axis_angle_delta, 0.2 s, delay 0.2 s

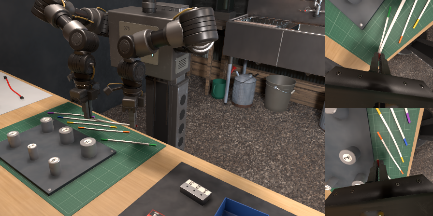R 482 16 944, 0 1 -100, -100 -6 0, 5. L 435 197 944, 0 0 -100, -91 -42 0, 5. Base. Camera 1181 798 1497, -75 -48 -46, -54 84 2

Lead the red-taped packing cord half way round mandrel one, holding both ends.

right position: 2.3 -3.3 1.9; rotation: -0.02 0.00 -1.00 17.7; gripper: 0.0
left position: 4.5 -3.2 1.8; rotation: 0.04 0.05 1.00 3.6; gripper: 0.0
base: 0.0 0.0 0.0
